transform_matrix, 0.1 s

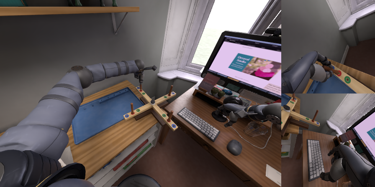R 538 -322 183, 0 0 -100, 95 30 0, 42, tips 15 8 124, 15 86 125, 7 44 74, -10 40 66, -22 39 59. L 732 208 185, 0 -1 -100, -95 -30 0, 7, tips 15 -35 124, 24 -54 125, 6 -59 125, -10 -42 60, -22 -40 54. Base. Head 17 43. Camera 129 25 640, 70 22 -68, 30 -96 0
right matrix: -0.297 0.955 0.002 0.538 0.955 0.297 -0.003 -0.322 -0.003 0.001 -1.000 0.183; gripper: 0.042; thumb: 0.015 0.008 0.124; index: 0.015 0.086 0.125; middle: 0.007 0.044 0.074; ring: -0.010 0.040 0.066; little: -0.022 0.039 0.059
left matrix: 0.304 -0.953 0.002 0.732 -0.953 -0.304 -0.010 0.208 0.010 0.001 -1.000 0.185; gripper: 0.007; thumb: 0.015 -0.035 0.124; index: 0.024 -0.054 0.125; middle: 0.006 -0.059 0.125; ring: -0.010 -0.042 0.060; little: -0.022 -0.040 0.054
base: 0.000 0.000 0.000
head: 0.300 0.747

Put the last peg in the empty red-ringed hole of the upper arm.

right index: 0.016 0.086 0.125; middle: 0.006 0.044 0.074; little: -0.021 0.039 0.059
left matrix: 0.304 -0.953 -0.006 0.732 -0.953 -0.304 -0.006 0.208 0.004 0.007 -1.000 0.176; gripper: 0.000; thumb: 0.015 -0.039 0.123; index: 0.024 -0.053 0.125; middle: 0.006 -0.055 0.124; ring: -0.010 -0.042 0.059; little: -0.021 -0.040 0.054
head: 0.302 0.747
